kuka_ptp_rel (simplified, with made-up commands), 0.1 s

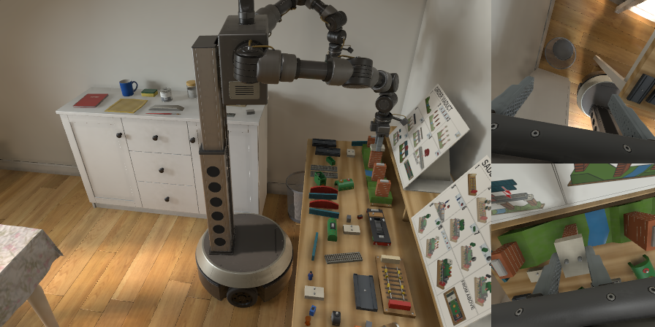R joints 85 -2 -118 52 -64 13 -25, 615 -80 921, 0 0 -100, -12 -99 0, 35. L joints -56 131 32 106 -55 13 140, 482 440 1059, 0 0 -100, 0 -100 0, 110. Torso joints 856. Base. Camera 137 -1453 1716, -6 84 -54, 100 6 -3

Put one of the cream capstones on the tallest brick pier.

R: PTP_REL {A1 -0.24, A2 -0.13, A3 -0.16, A4 -0.42, A5 0.17, A6 0.07, A7 -0.19}
R: GRIP(0.0)
